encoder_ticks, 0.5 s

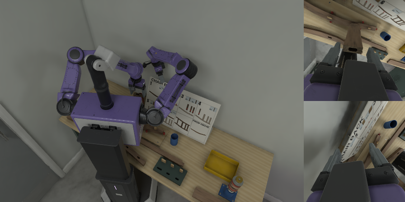R joints 140 32 41 102 88 97 -88, 498 -232 405, 1 -26 -97, -96 -27 6, 80. L joints 128 3 79 104 -28 -89 106, 313 -96 415, 0 0 -100, -21 -98 0, 76. Torso joints 825. Base. Camera -565 -343 1381, 64 11 -76, 14 -99 -3
3645,2417,2517,3209,3054,3149,1042,80,3506,2080,2947,3231,1734,1035,3256,76,825,0,0,2048

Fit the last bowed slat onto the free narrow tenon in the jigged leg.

3643,2415,2518,3205,3054,3150,1041,80,3550,2183,2921,3185,1825,929,3289,76,824,0,0,2048
